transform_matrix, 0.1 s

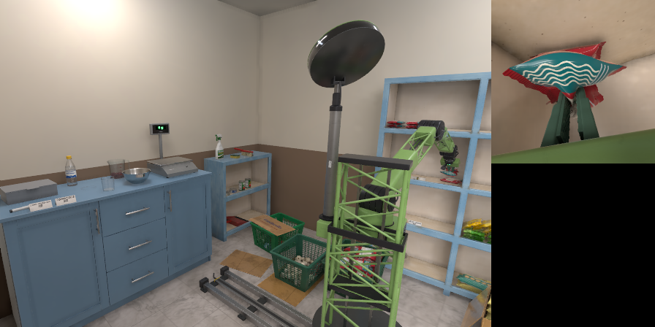R 1234 -299 87, 66 -17 -74, 24 97 0, 12. Base. Camera -1349 -240 561, 79 58 -20, 60 -80 1
matrix: -0.715 0.243 0.655 1.234 0.177 0.970 -0.166 -0.299 -0.676 -0.003 -0.737 0.087; gripper: 0.012
base: 0.000 0.000 0.000

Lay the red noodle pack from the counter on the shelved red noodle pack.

matrix: -0.701 0.242 0.671 1.277 0.176 0.970 -0.166 -0.309 -0.691 0.001 -0.723 0.074; gripper: 0.010
